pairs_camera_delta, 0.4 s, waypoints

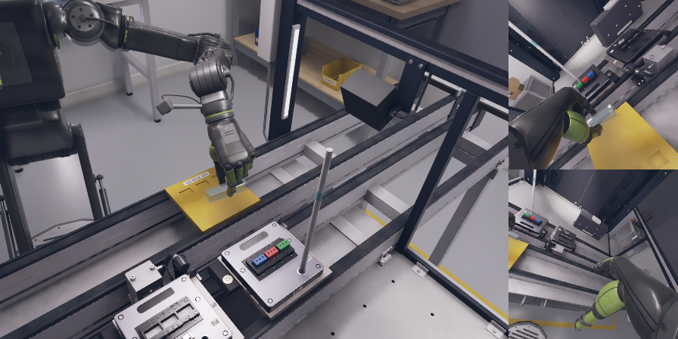R -424 -168 656, -6 75 66, 39 62 -68, 96, tips 15 -12 123, 21 106 124, 4 106 125, -13 107 122, -28 104 102. L -58 35 849, -4 78 62, -51 -55 66, 8, tips 15 -30 124, 16 -63 126, 7 -44 65, -10 -41 58, -22 -40 53. Base. Camera 763, 6 -75 -66

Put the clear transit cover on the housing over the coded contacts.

R: position x=+0 y=+0 z=-1 rotation rx=+0.1 ry=+0.0 rz=-0.1 | L: position x=+46 y=+46 z=-70 rotation rx=+0.7 ry=-3.9 rz=-3.7 grip=-8 thumb thumb_x=+1 thumb_y=-7 thumb_z=-2 index index_x=+1 index_y=+7 index_z=-2 middle middle_x=+0 middle_y=-1 middle_z=+0 ring ring_x=+0 ring_y=-2 ring_z=-1 little little_x=+0 little_y=+0 little_z=+0 | base forward=+0 left=+0 turn_left=+0.0
